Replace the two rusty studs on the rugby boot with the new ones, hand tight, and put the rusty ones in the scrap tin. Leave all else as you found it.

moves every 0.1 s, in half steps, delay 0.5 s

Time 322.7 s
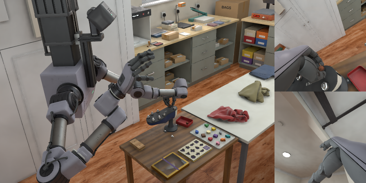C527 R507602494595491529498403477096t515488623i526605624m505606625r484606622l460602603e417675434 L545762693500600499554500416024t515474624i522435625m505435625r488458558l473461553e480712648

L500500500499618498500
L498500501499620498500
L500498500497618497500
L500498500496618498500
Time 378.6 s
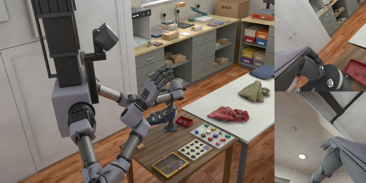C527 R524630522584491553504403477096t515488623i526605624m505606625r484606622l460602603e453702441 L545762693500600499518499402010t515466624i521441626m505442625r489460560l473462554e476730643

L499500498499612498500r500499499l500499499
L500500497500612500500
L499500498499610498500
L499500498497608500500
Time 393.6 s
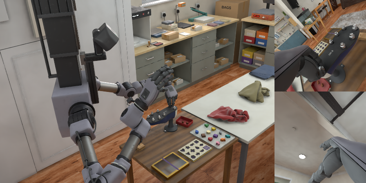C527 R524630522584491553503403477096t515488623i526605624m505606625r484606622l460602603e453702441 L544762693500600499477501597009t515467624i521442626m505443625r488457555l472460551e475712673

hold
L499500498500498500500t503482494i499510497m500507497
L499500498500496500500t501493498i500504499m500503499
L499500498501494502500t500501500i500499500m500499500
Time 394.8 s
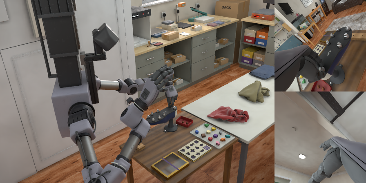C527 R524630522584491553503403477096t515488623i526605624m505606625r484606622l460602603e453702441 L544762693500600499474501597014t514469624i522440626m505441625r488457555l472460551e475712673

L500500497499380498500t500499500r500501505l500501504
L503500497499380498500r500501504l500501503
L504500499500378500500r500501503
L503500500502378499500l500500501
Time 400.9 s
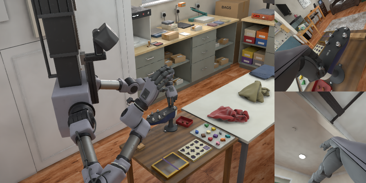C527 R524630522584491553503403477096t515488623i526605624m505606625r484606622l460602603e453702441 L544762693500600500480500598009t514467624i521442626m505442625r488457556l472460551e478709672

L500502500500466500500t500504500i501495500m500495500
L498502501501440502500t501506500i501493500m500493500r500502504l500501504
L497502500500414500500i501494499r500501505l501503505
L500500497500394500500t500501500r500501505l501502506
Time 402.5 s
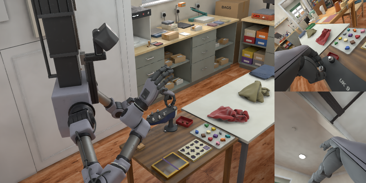C527 R524630522584491553503403477096t515488623i526605624m505606625r484606622l460602603e453702441 L544762693501600498428499431024t515473624i522434625m505434625r489460566l473463559e456746652

L500496500501388502500
L502496499500404503500
L497498500500432503500
L498498501501468502500
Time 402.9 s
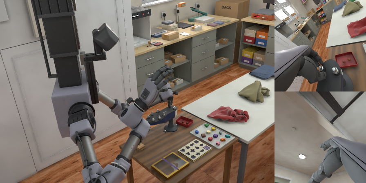C527 R524630522584491553503403477096t515488623i526605624m505606625r484606622l460602603e453702441 L544762693501600499495499400024t515473624i522434625m505434625r489460566l473463559e471736643

hold
hold
Li500499500
L500498500t500496500i500503500m500504500
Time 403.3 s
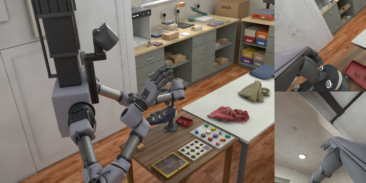C527 R524630522584491553503403477096t515488623i526605624m505606625r484606622l460602603e453702441 L545762694500600500564499424024t515473624i522434625m505434625r489460566l473463559e486714645

Lt500495500i500504500m500505500
Lt500495500m500505500
Lt500495500i500504500m500505500
Lt500501500i500504500m500505500
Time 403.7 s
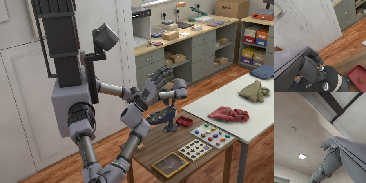C527 R524630522584491553503403477096t515488623i526605624m505606625r484606622l460602603e453702441 L545762694500600500570500429024t515473624i522434625m505434625r489460566l473463559e487713645

Lt500501500i500504500m500505500
Lt500498499i500500499m500501499
Lt501487497i500503499m500504498r500500499l500500499
Lt502479493i500506498m500507496r500500497l500500497
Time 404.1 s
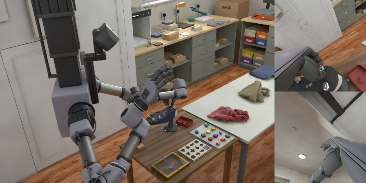C527 R524630522584491553503403477096t515488623i526605624m505606625r484606622l460602603e453702441 L544762694500600500570500428015t515468625i522438625m505439625r489460566l473463559e486713645

Lt503476491i499510497m500510495
L500500500500518500500r500500497
L500500500500548500500t502481494i499509497r500500497l500500498
L500500500500578500500t501485495i499507497m500508496l500500498
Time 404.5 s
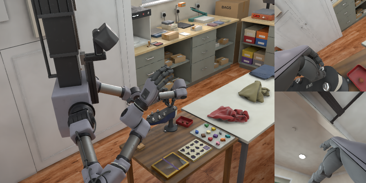C527 R524630522584491553503403477096t515488623i526605624m505606625r484606622l460602603e453702441 L544762694500600500570500428013t515469625i522440625m505441626r489460566l473463559e486713645

L500500500500596500500t501483494i499508497m500509496r500500497l500500498
L500500500500606500500t502480493i499509497l500499498
L500500500500610500500t502478491i499511496m500511495r500499497l500499498
L500500500500612500500l500499498
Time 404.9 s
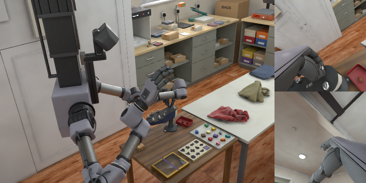C527 R524630522584491553503403477096t515488623i526605624m505606625r484606622l460602603e453702441 L545762693500600500558500419010t515466624i522440625m505442625r489460562l473463556e483720644

L500500500499610498500r500499498l500499498
L500500500499608498500t502478492r500499499
L500500500499608498500
L502500499500610500500
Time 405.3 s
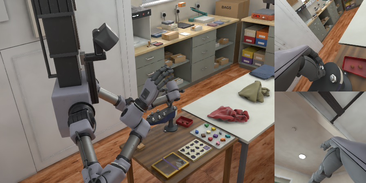C527 R524630522584491553504403478096t515488623i526605624m505606625r484606622l460602603e453702441 L544762693500600500489500401009t515466624i522440625m505442625r489460559l473462553e468739643

L502500499500610500500m500510496r500499499l500499499
L500500500499610498500
L499500498497612500500
L499500498497610500500
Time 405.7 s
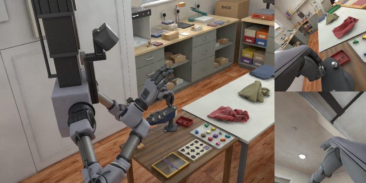C527 R524630522584491553504403478096t515488623i526605624m505606625r484606622l460602603e453702441 L544762693500600500422500438009t515466624i522440625m505442625r488458557l472461551e455746653

L500500500497608500500
L500500500497610500500
L500502500498608501500
L499500498500596500500
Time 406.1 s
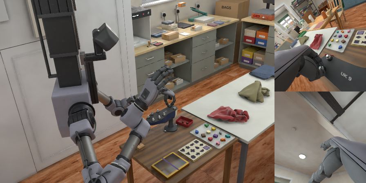C527 R524630522584491553504403477096t515488623i526605624m505606625r484606622l460602603e453702441 L544762693500600501401500512009t515466624i522441625m505442625r488457556l472460550e450741670

L499500498500578500500
L499500498500560500500
L499500498500540500500
hold
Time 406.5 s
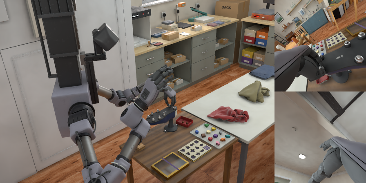C527 R524630522584491553503403477096t515488623i526605624m505606625r484606622l460602603e453702441 L544762694500600500431500572009t515466624i522441625m505442625r488457556l472460550e463727676

hold
hold
L500500497501498502500t501487496i500505499m500505498
L500500497501496502500t500499500i500501500m500501500
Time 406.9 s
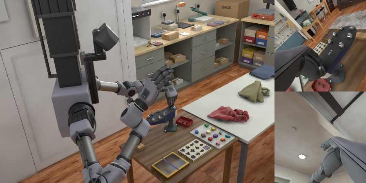C527 R524630522584491553503403477096t515488623i526605624m505606625r484606622l460602603e453702441 L544762694501600500477501597009t515466624i522441625m505442625r488457556l472460550e477709673

L500500497501494502500t500501500i500499500m500499500
L499500498500494500500
L500502500500494500500i500498500m500499500
L500502500500490500500t501499499i500498500m500499500
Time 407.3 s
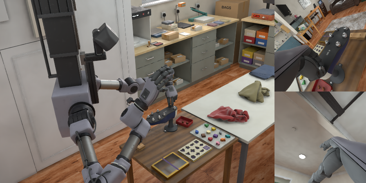C527 R524630522584491553503403477096t515488623i526605624m505606625r484606622l460602603e453702441 L544762694501600500480501598010t515466624i522441625m505442625r488457556l472460550e478708673

L501502502501466502500t501503499i500495500m500495499
L500502500501440502500t500505499i501494500m500493499r500502504l500502504
L497502500500414500500i500496501m500494500r500503506l500501505
L499500498499394498500t500502500r500503507l500501506
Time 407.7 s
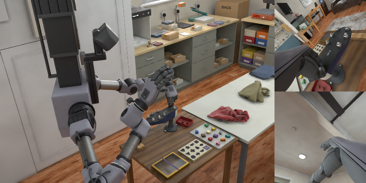C527 R524630522584491553503403477096t515488623i526605624m505606625r484606622l460602603e453702441 L544762693500600499477501597014t515469625i522440625m505441625r488457556l472460550e476711673

L500500497499382498500t500499500r500501506l500501505
L502500496500378500500l500501504
L503500497502380499500r500499503
L503500500502378499500
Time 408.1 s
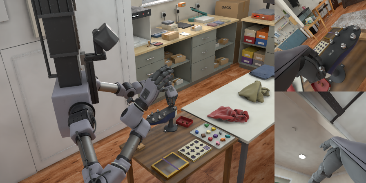C527 R524630522584491553504403477096t515488623i526605624m505606625r484606622l460602603e453702441 L544762693499600500450499586023t515473624i522434625m505435625r488459558l473461552e465725675

L503502500502380499500
L503500500500380500500
L503500500501378502500
L503500503503378503500
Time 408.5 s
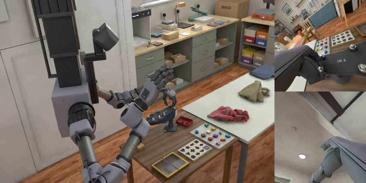C527 R524630522584491553504403477096t515488623i526605624m505606625r484606622l460602603e453702441 L544762693499600500402499521024t515473624i522434626m505434625r489460565l473462559e450741669

L503500500503380503500
L503498500503380503500
L503498500503378503500
L503498500503378503500
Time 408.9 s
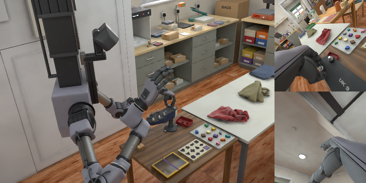C527 R524630522584491553503403477096t515488623i526605624m505606625r484606622l460602603e453702441 L544762693501600498421499439024t515473624i522434626m505433625r489460566l473462559e456746652

L501498502503390503500
L498496501500404503500
L497496500500434503500
L497498500501470502500
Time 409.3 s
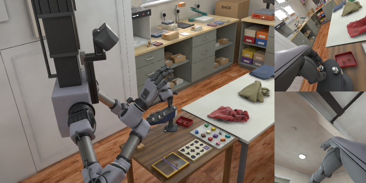C527 R524630522584491553503403477096t515488623i526605624m505606625r484606622l460602603e453702441 L545762693501600498507498400024t515473624i522434626m505433625r489460566l473462559e471736643

hold
L499502498500500500500
hold
L501498502
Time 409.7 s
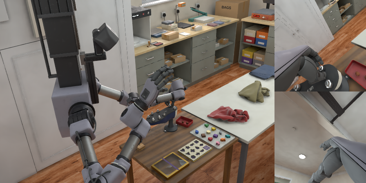C527 R524630522584491553503403477096t515488623i526605624m505606625r484606622l460602603e453702441 L545762694500600499564499424024t515473624i522434626m505433625r489460566l473462559e486714645

hold
hold
hold
hold
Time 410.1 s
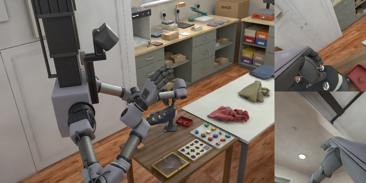C527 R524630522584491553503403477096t515488623i526605624m505606625r484606622l460602603e453702441 L544762693500600500570500429024t515473624i522434626m505433625r489460566l473462559e487713645

Li500503499m500502500
Lt500497500i499506499m500505500
hold
Lt500497500i500504500m500505500
Lt500497500i500503500m500505500
Li500499500m500505500
L500500500t500497500m500505500
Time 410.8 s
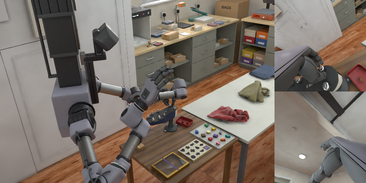C527 R524630522584491553503403477096t515488623i526605624m505606625r484606622l460602603e453702441 L544762694500600500570500428021t515472624i522437625m505435625r489460566l473462559e487713645

Lt500496499i500503499m500502499
Lt501488496i499507498m500505496r500500497l500500498
hold
L500500500500506500500t501487496i499506498m500507497r500500497l500500497
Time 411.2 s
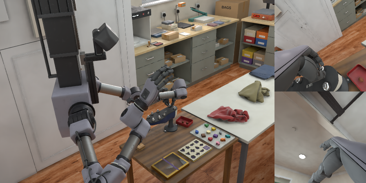C527 R524630522584491553503403477096t515488623i526605624m505606625r484606622l460602603e453702441 L544762694500600500570500428013t515469624i522439625m505441626r489460566l473462559e486713645

L501500502500534500500i499507498r500500497
L500500500500564500500t502486496m500507497r500500497l500500498
L500500500500592500500r500500497l500500498
L502500499500606500500t502484494i499508497m500508496r500500497l500500498
L500500500502612499500t501482494i499510497m500509496l500499498
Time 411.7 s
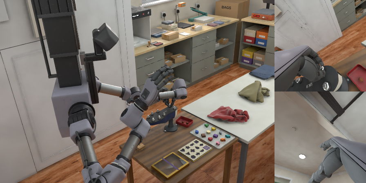C527 R524630522584491553503403477096t515488623i526605624m505606625r484606622l460602603e453702441 L544762694500600500569500427011t515467623i522441625m505442625r489460563l473462557e486714645

L500500500500612497500t501481493m500510496r500499497l500499498
L500500500500610500500l500499498
L500500500500612500500i499510496l500499498
L499502498500612500500r500499499
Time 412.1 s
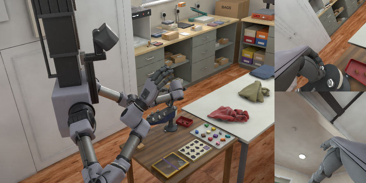C527 R524630522584491553504403478096t515488623i526605624m505606625r484606622l460602603e453702441 L544762694500600499526499404010t516467624i522441625m505442625r489460560l473462555e474733643

L499502498499612498500
L499500498499596498500
L499500498497586500500
L499500498498578501500
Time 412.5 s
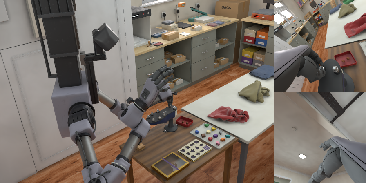C527 R524630522584491553504403478096t515488623i526605624m505606625r484606622l460602603e453702441 L544762693500600500450500414009t516466624i521441625m505443625r488459557l473461552e459745648

L499500498498574501500
L499500498497572500500
L499502498497570500500
L499500498498570501500
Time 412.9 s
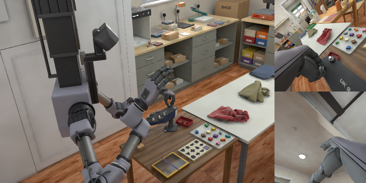C527 R524630522584491553504403477096t515488623i526605624m505606625r484606622l460602603e453702441 L544762693500600501403500478009t516466624i522441625m505443625r488458556l472460551e451745663

L499500498498572501500
L497500497498570501500
L497500497498564501500t498481493i499511496m500508495r500499500l500499500
L496500495498540501500
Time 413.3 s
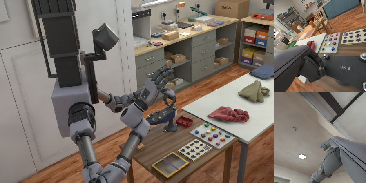C527 R524630522584491553503403477096t515488623i526605624m505606625r484606622l460602603e453702441 L544762693500600500404500529009t516466624i522441625m505443625r488458556l472460551e451739673

L496500495t496482493i499512496
hold
hold
L497502497497498500500t497487495i499508497m500506497
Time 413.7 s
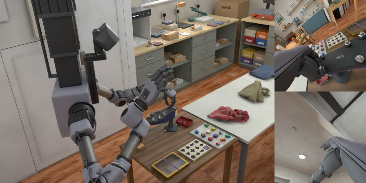C527 R524630522584491553503403477096t515488623i526605624m505606625r484606622l460602603e453702441 L544762694501600500429500571009t519466623i522440625m505444625r488458556l472460551e460730676

L499502498495496497500t499496499i500502499m500502499
L498502501495496497500t501500500i500499500m500499500
L498502501495494497500t501500500i500499500
L500502500496494498500t501500500i500499500m500499500
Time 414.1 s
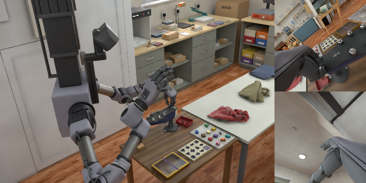C527 R524630522584491553503403477096t515488623i526605624m505606625r484606622l460602603e453702441 L544762694501600500434500575009t517466623i522441625m505443625r488457556l472460551e461728676

L500502500497490500500t500501500i500499500m500499500
L500502500500470500500t500503500i500496500m500497500
L499502498500444500500t499505500i500495500m500492500r500501503l500501503
L496502498500420500500t498505500m500493500r500502506l501502505
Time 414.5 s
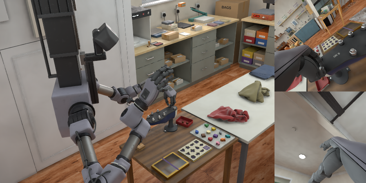C527 R524630522584491553503403477096t515488623i526605624m505606625r484606622l460602603e453702441 L544762694504600497432505573012t518468624i522439625m505442625r488457556l472460551e459729677

L499500498500404500500t498502500r500503507l501502506
L502500499500398500500r500502506l500502505
L503500497500398500500r500501504
L502500499500398500500t499499500
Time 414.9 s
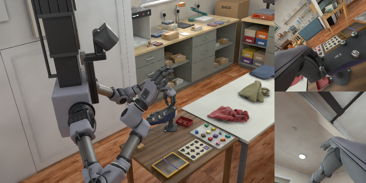C527 R524630522584491553503403477096t515488623i526605624m505606625r484606622l460602603e453702441 L544762694504600497422505562017t518470624i522437625m505440625r488457556l472460551e453734677

L502500499501398502500l500500501
L502500499503406500500r500500501
L502500499503422500500
L502500499501452502500
